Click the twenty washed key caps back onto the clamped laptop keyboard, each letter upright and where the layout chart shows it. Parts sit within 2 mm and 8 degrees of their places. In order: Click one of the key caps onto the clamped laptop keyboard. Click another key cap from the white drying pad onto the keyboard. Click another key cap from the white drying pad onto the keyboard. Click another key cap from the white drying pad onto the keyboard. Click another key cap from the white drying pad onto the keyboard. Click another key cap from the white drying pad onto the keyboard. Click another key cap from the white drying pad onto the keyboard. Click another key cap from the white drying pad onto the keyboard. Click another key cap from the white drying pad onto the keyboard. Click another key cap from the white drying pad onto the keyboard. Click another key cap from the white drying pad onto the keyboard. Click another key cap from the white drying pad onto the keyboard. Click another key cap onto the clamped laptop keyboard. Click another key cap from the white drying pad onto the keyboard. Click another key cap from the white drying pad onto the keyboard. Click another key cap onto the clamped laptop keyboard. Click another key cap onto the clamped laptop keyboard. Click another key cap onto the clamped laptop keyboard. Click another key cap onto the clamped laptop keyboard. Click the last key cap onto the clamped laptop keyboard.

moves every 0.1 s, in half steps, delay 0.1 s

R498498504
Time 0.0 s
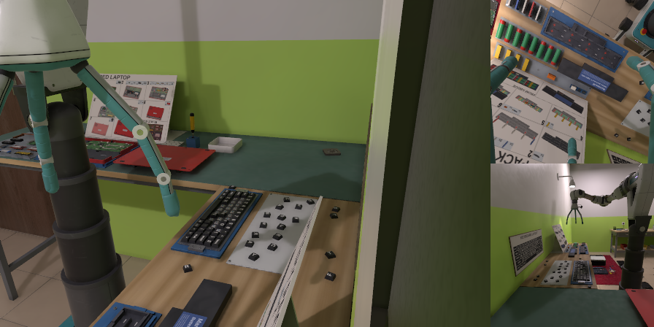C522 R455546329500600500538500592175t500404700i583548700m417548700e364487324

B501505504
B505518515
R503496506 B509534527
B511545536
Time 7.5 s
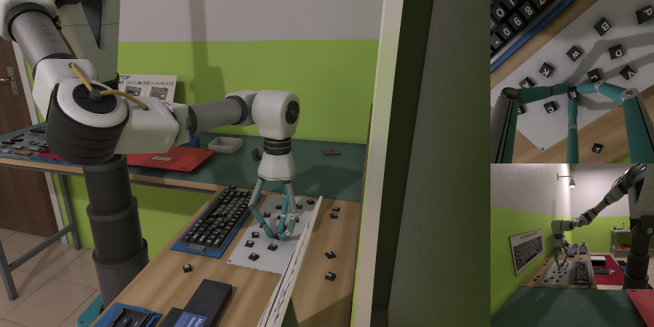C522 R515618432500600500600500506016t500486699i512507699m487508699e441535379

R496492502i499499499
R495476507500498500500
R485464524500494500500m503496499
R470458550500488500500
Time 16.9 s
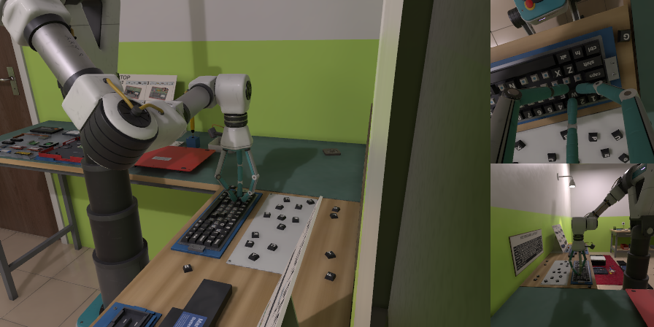C522 R492615474500600500591500542014t500487700i512506699m488507700e446544395

Ri501501500m499501500
Rt500498500i502501500m498501500
Rt500497500i502502500m498501500
Rt500496500i503502500m497502500
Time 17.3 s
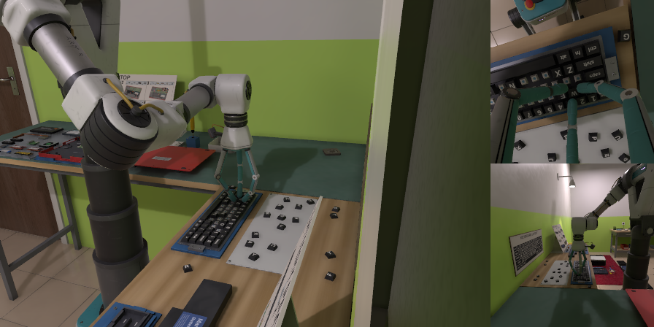C522 R492615474500600500591500542018t500485700i513508700m486508700e446544395

Rm498501500
Rt500498500i502501500
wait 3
R502496504t500505500i495497500m505497500
R505494505
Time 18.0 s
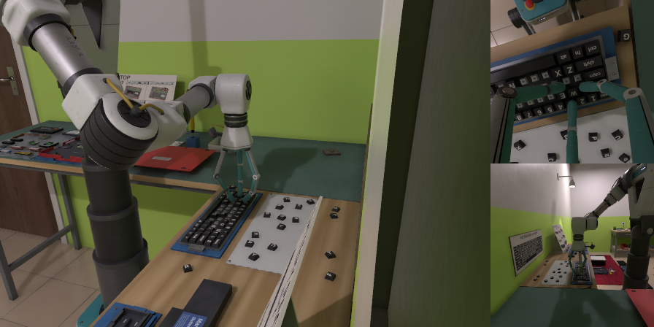C522 R492615474500600500591500542025t500481700i516510700m484510700e446544395

R505492505t500505500i495497500m505497500
R502492504t500505500i495497500m505497500
Rt500505500i495497500m505497500
R498500502t500505500i495497500m505497500
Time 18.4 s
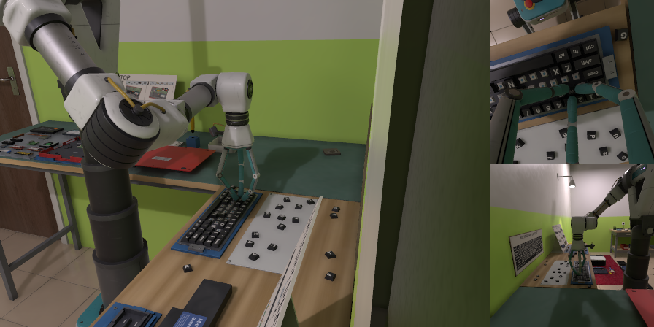C522 R493614474500600500591500542009t500489700i509505700m491505700e447543396

R498506502t500505500i495497500m505497500
R498512502t500505500i495497500m505497500
R498514502t500503499i495497498m505497498
R496518502t500513495i483491492m517491492
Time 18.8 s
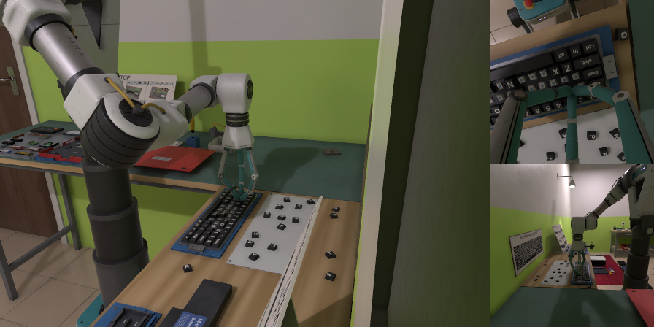C522 R493615474500600500591500542000t500493700i505503701m495503700e446544396

Rt500523490i471484485m528484485
Rt500528487i464480479m535480480
hold
hold
R498492500t500522489i469482482m530483483
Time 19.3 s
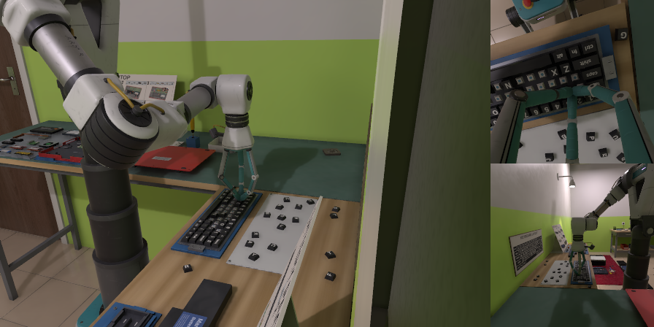C522 R493615475501600500591499542000t500496698i504502700m497502699e446544396

R506474499498498502500t500506496i487493492m512493493e515484494
R535466504498488502500t500487500i508504498m491505499
R572466510500478500500t500481502i516509500m484509501
R607480516500466500500
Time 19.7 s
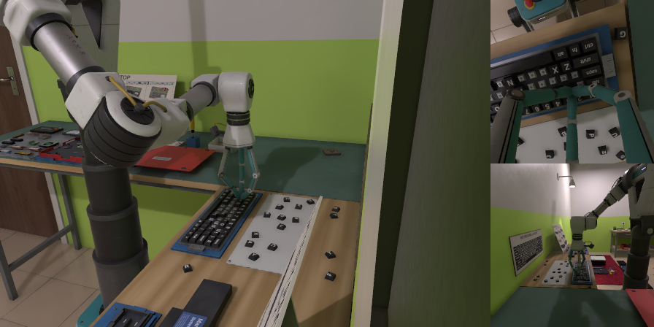C522 R494613474500600500590500543000t500493697i505502698m495502697e448542396

R631492519500460500500
R635502518500458500500
R621512518500462498500
R590520514500472498500
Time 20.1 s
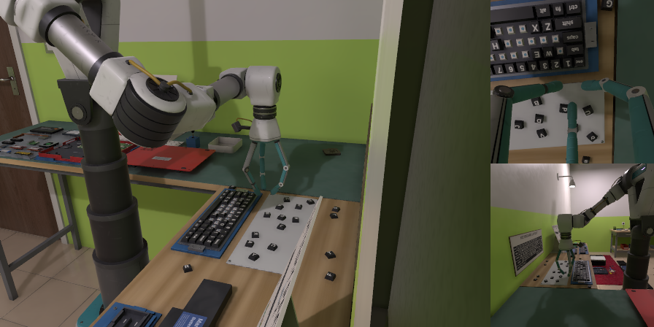C522 R513611477499600500580501560033t500477700i520511699m481511700e459536403

R555524508500482498500
R527518505500490498500
R510510503
hold
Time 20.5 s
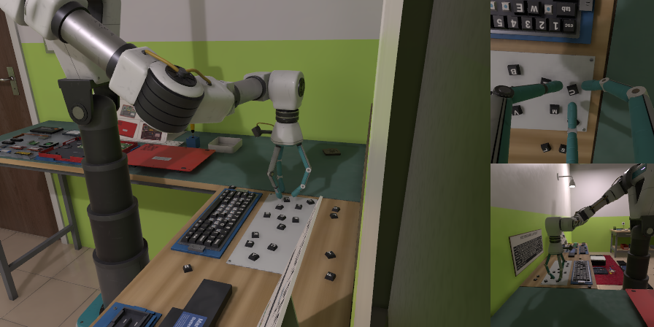C522 R525615478499600500572501570033t500477700i520511699m481511700e464533410

hold
hold
R498512500500496500500t500503500i498499500m503498500
R498524500500492500500t500509500i493496500m505497500
R498524500t500505500i491495500
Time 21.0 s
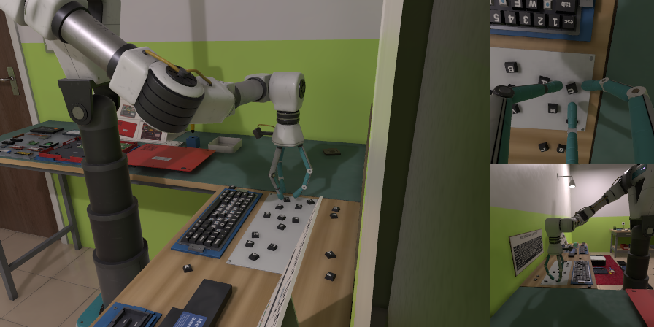C522 R525615478500600500571500570032t500478700i520511699m481511700e464533410

Rt500506500i496498500m505497500
Rt500502499m502499499
Rt500505499i497499499m504498499
Ri496498499m504498499
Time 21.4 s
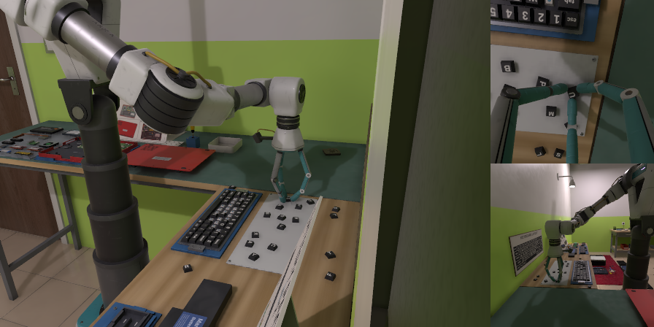C522 R525618478500600500569500573017t500486699i513507699m487508699e464534411

hold
Ri498498499
hold
R496492500500498500500
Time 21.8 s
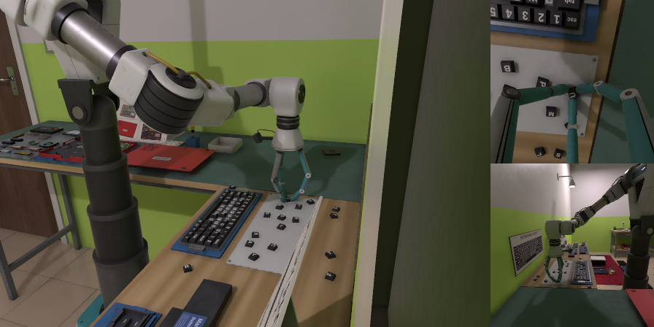C522 R525618478500600500569500573014t500487699i512507699m488508699e464534411

R494476499500496500500
R481462490500486500500
R459458477500468500500i498499500m503497499e491476445
R433464460500446500500
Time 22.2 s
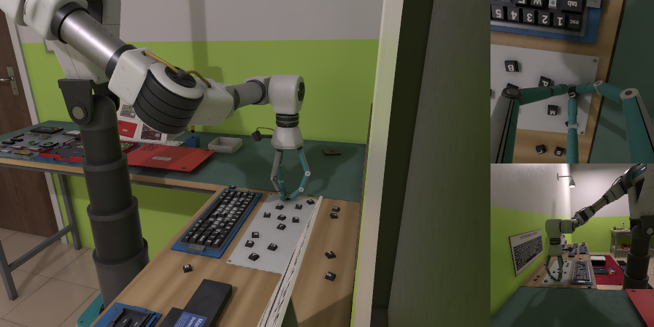C522 R524616477500600500567500574014t500487699i512506699m488508699e464533409

R413470442500426500500
R397476434500414500500i497499499
R391484430498408502500
R387492429498408502500
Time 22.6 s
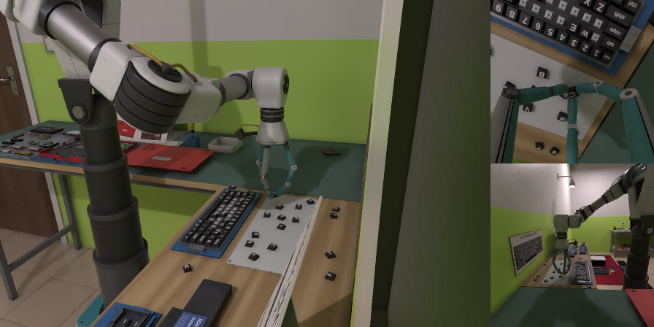C522 R515611471501600500543499590014t500487699i512507699m488507699e459529395

R387496429498408502500
R393502432500412502500
R402510439500420502500
R424520455500436502500
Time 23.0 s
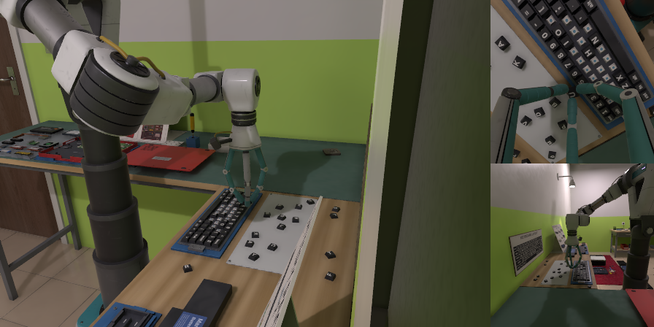C522 R495610458501600500488500599014t500487699i511507699m488507699e450524379

R450526472498458502500
R474524487
R487516495
R496506500500496500500
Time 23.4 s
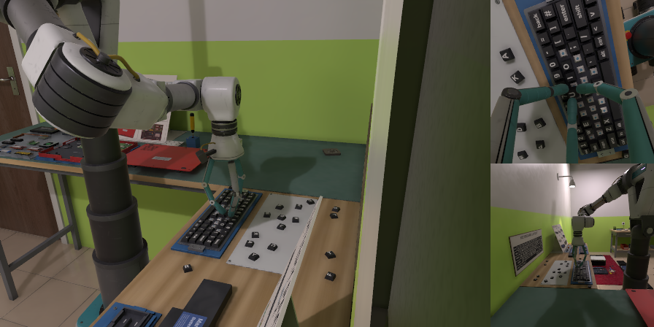C522 R485614452500600500460500592014t500487699i511507699m488507699e444523373

hold
R498498502
hold
Ri499498499m502498499
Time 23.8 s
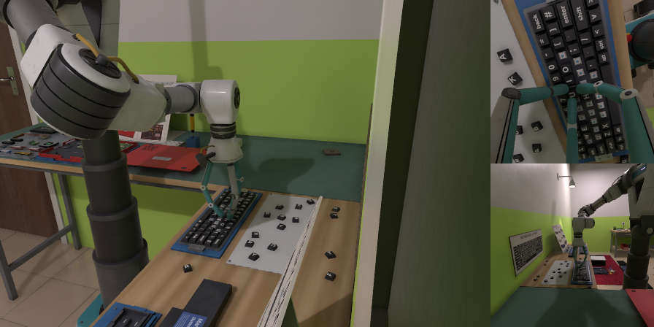C522 R485615451500600500459500591014t500487699i511507699m488507699e444523372

Rt500501500i500499500m501499500
Rt500499500i500501500m499500500
Rt500499500i501501500m499501500
Rt500498500i502501500m498501500
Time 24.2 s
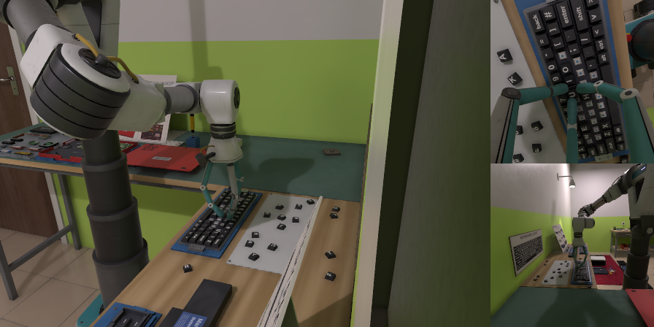C522 R485615451500600500459500591016t500486699i512507699m487507699e444523372

Rt500497500i503501500m498501500
Rt500496500i503502500m498501500
Rm498501500
hold
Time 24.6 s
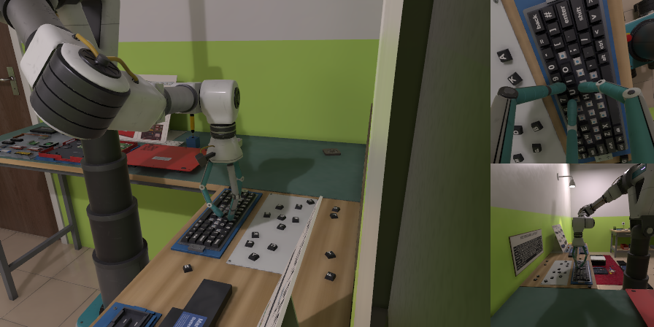C522 R485615451500600500459500591023t500482699i515509699m485509699e444523372

Rt500505500i496498500m504498500
R496494504i496498500
R497492506t500505500i496498500m504498500e504492498
Rt500505500i496498500m504498500
Rt500505500i496498500m504498500
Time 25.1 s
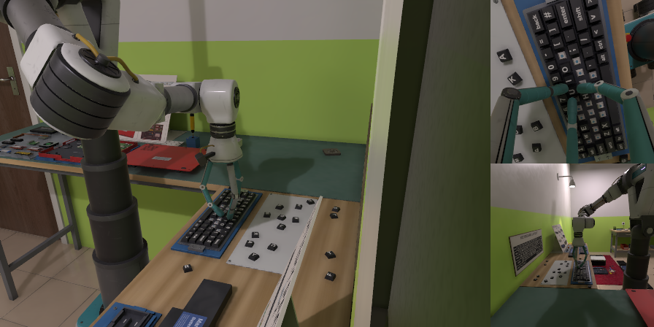C522 R485614452500600500459500591015t500487699i512507699m488507699e444523372

Rt500505500i496498500m504497500
R498502502t500505500i497497500m504497500
R498508502t500505500i497497500m504497500
R498514502t500504500i496498500m505498500
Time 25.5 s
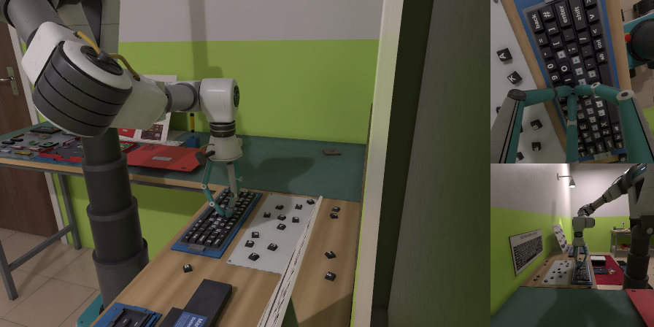C522 R485614452500600500459500591002t500493700i507504699m493504700e445522372

R498516502i496498500
R498518502t500506498i494496498m507496497
Rt500509496i489494495m512492494
Rt500510496i488493495m513492494
